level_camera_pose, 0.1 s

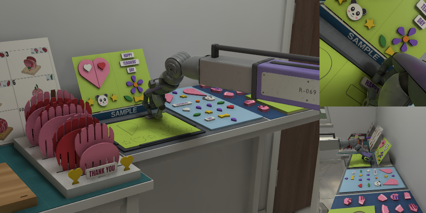R -8 600 1631, 0 100 0, -56 0 83, 0, tips 18 34 104, 19 62 104, 7 32 70, -8 29 64, -17 31 57. Base. Camera 601, 1 33 95, 100 -2 0
R498650658500600500444500583000t500500500i500500500m500500500r500500500l500500500 B500500500

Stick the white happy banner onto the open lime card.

R499647659500600500444500583003t500495501i499504501m500500503r500501504l500500502
